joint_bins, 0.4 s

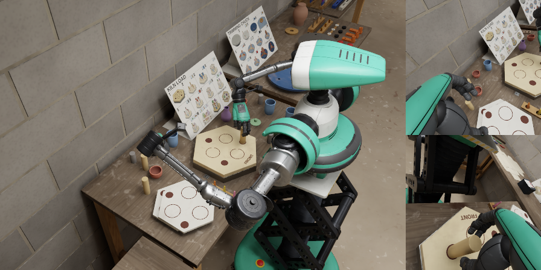R joints 80 46 -89 105 114 -76 -83, 356 -79 136, 0 0 -100, -72 70 0, 41, tips 15 19 124, 24 74 125, 6 75 126, -10 41 60, -22 40 54. L joints 88 98 -62 97 126 -85 -19, 376 427 388, -18 -29 -94, -87 50 1, 56, tips 15 -12 124, 24 -83 125, 6 -82 125, -10 -40 66, -22 -39 59. Torso joints 275. Base. Camera -245 1083 1322, 43 -59 -68, -82 -58 -1

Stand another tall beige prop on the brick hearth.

133 130 133 132 133 122 133 111 128 128 128 128 128 128 128 128 128 128 128 129 128 127 131 120 120 120 125 123 143 118 148 128 128 128 128 128 128 128 128 128 128 128 128 128 128 128 128 128 128 128
